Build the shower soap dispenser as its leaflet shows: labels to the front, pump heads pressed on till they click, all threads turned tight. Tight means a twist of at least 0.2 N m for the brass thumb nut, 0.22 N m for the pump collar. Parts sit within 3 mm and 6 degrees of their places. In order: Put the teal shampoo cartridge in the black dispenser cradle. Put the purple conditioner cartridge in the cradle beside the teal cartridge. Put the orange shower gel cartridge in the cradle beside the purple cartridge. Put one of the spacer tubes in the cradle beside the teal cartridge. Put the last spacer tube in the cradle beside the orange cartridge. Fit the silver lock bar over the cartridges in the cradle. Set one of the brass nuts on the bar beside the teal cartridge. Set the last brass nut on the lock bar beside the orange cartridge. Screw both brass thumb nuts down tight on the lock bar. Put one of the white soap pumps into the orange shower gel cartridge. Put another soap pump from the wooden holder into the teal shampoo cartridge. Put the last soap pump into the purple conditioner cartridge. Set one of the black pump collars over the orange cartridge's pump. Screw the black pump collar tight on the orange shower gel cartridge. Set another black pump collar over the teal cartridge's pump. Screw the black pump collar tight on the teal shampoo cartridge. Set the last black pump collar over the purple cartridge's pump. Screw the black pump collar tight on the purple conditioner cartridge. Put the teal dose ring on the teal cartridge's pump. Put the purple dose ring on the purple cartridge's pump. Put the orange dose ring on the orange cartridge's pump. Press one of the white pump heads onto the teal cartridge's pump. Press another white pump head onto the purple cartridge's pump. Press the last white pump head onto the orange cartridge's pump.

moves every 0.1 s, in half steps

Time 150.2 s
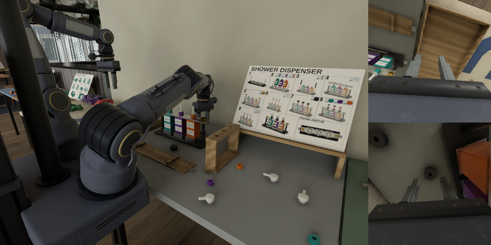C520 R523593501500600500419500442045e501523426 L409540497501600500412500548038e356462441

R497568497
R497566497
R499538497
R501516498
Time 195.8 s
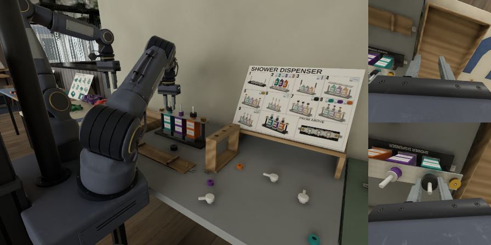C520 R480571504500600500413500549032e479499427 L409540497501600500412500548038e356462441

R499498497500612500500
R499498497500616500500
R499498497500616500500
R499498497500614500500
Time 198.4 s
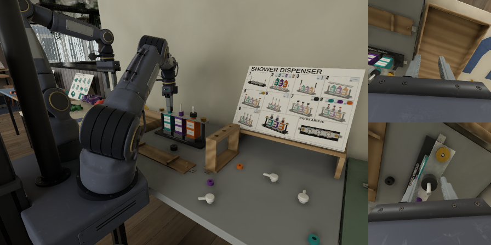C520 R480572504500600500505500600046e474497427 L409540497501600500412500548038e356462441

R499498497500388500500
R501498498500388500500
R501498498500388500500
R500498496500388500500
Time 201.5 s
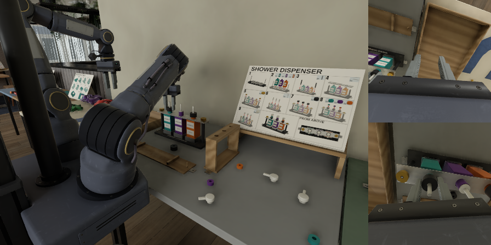C520 R480572504500600500591500458032e489506426 L409540497501600500412500548038e356462441

R497494497500548500500
R497494497500598500500
R497494497502614501500
R497494497502618501500
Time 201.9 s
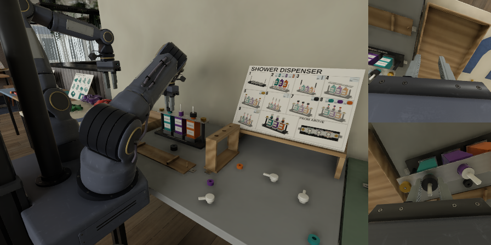C520 R480572504500600500553500415033e487504426 L409540497500600500412500548038e356462441

R497494497500616500500e493498502
R497494497500620500500
R497494497502618501500
R496494499500620500500
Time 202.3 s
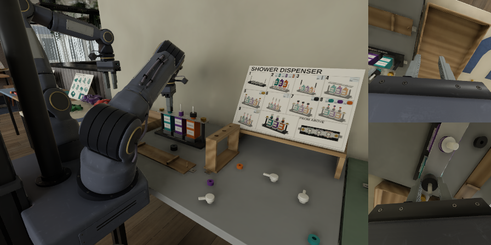C520 R480572504500600500480500402032e485502426 L409540497500600500412500548038e356462441

R498494499500618500500
R498494499502616501500
R498494499500618500500
R498494499500618500500
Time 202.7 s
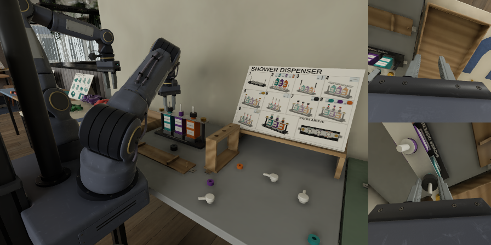C520 R480572504500600499407500463033e482501427 L409540497500600500412500548038e356462441

R498494499500618500500
R498494499500616500500
R498494499501616498500
R498494499500616500500
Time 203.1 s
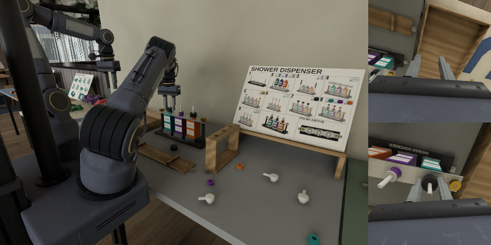C520 R479572504500600500412500548032e478499427 L409540497500600500412500548038e356462441

R498494499500618500500
R499494497501618498500
R499494497500618500500
R499494497500618500500
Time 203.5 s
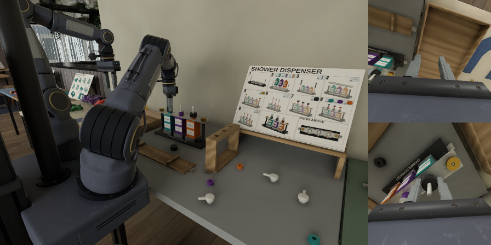C520 R479572504500600500472500596033e474497427 L409540497500600500412500548038e356462441

R499494497500616500500
R499494497500612500500e488500504
R499494497500590500500
R501496496500566500500
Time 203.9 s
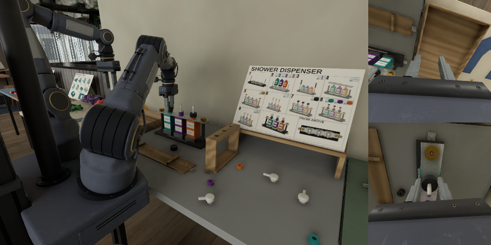C520 R479572504500600500556500583033e471497428 L409540497501600500412500548038e356462441

R501496496500536500500
hold
hold
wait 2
R501496496500502500513
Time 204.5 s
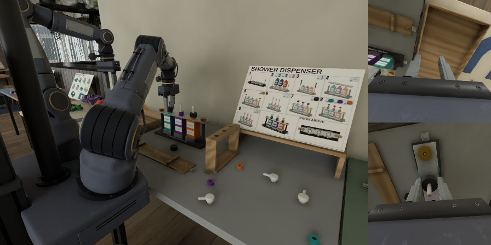C520 R479572504500600500568500573032e471497428 L409540497501600500412500548038e356462441

hold
hold
hold
R500500496
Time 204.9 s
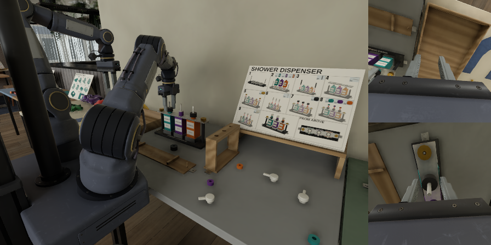C520 R479571504500600500568500573045e471497428 L409540497501600500412500548038e356462441

hold
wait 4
R501500498
hold
R501500496
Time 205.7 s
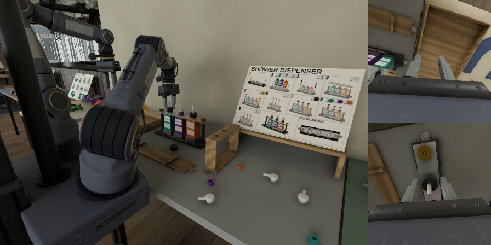C520 R479572504500600500569500573045e471497428 L409540497501600500412500548038e356462441

hold
hold
R501464498
R500428496500498500500
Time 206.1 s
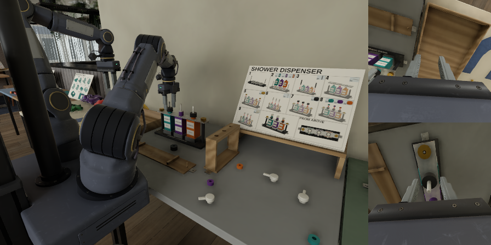C520 R479567504500600500569500573045e471496427 L409540497501600500412500548038e356462441

R500404489500490500500
R502400477500480500500
R508432445500468500500
R512476412500456500500
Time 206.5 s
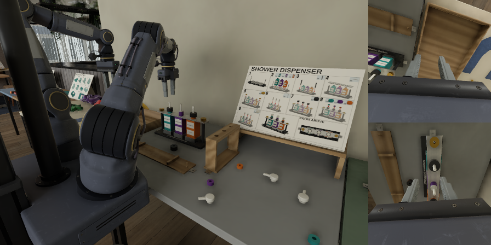C520 R480551496500600500554500584045e471487421 L409540497501600500412500548038e356462441

R513518398500452500500
R514546401500452500500
R514562407498452499500
R512570412498452499500
